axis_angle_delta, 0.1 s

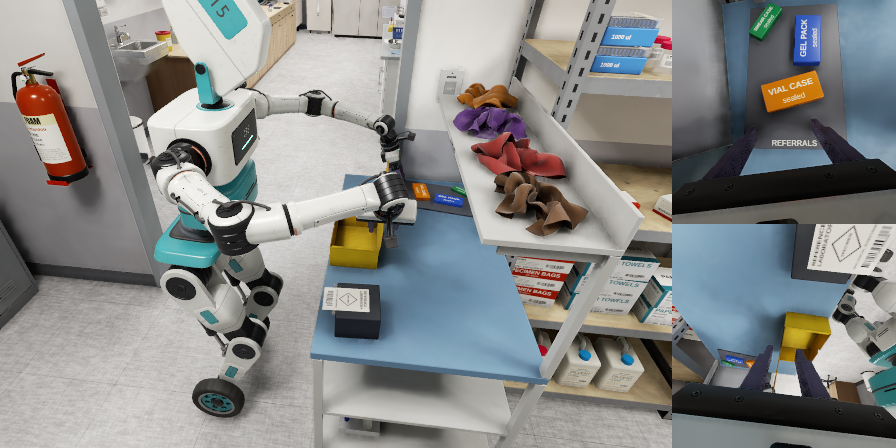R 550 -196 1025, -1 62 -78, -100 -2 0, 41. L 631 354 843, 36 0 -93, 0 -100 0, 100. Base. Camera 521 -1021 1621, -9 81 -58, 99 12 2

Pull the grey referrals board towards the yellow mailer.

right position: 0.1 0.0 -0.1; rotation: -0.45 0.89 0.09 0.1
left position: -0.2 -0.2 -0.6; rotation: 0.25 0.79 0.56 0.5; gripper: 10.0
base: 0.0 0.0 0.0
